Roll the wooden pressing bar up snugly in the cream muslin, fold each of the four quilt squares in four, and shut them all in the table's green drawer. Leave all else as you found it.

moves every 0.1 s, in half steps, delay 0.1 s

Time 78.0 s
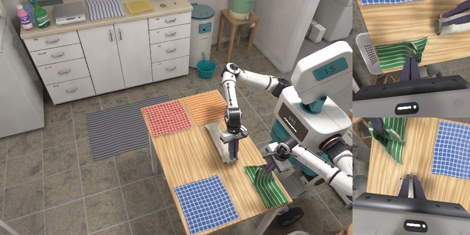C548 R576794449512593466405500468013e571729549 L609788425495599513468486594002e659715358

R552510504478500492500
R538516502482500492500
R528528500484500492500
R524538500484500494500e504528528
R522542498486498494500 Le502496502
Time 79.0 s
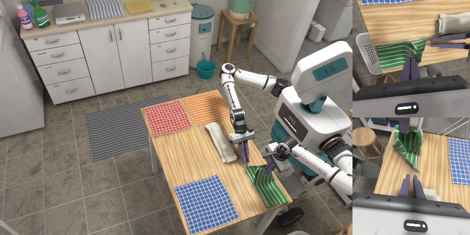C548 R591808448520578441405500468013e571743561 L609788425495599513468486594002e659714358

R508506478496500498500
R506504480
R504502488
hold
hold
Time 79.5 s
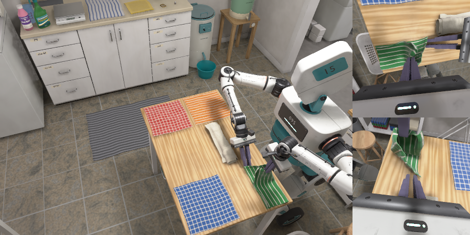C548 R593809443521577439405500468013e570744557 L609788425495599513468486594002e659714358

hold
hold
R502496488 L500500500504500502500
R506492478 L500500500506500502500
R510488470 L500500498508500502500
R510486470 L500500498508500502500
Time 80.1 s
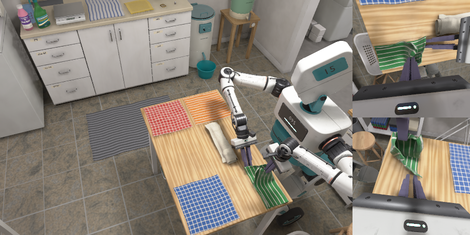C548 R594808439521577439405500468013e569743553 L609788425494598517468482593002e661716356

R508484474 L500500498508500502500
R508480478 L500500498508500504500
R506476482 L502500498510500504500
R506474482 L502500494510500504500
R506472482 L502500492510500502500
